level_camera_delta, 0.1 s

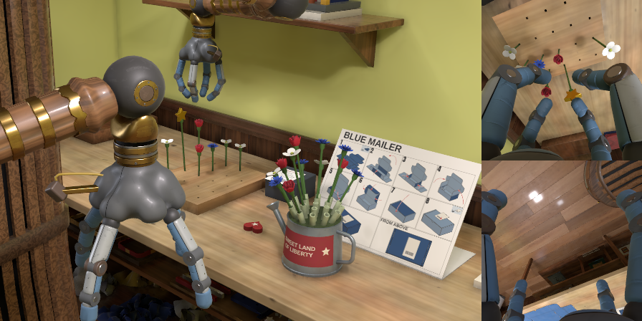R -137 489 857, 0 100 0, 49 0 87, 195, tips 0 -110 179, 109 0 179, 0 109 179, -109 0 179. L -120 507 2025, -4 100 1, -27 -1 -96, 52, tips 0 35 179, 35 0 179, 0 -36 179, -36 0 179. Camera 816, 1 34 94, 100 -2 0

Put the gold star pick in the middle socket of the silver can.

R500500500 L476513530501501499499t500500500i499500500m500500500r500500500
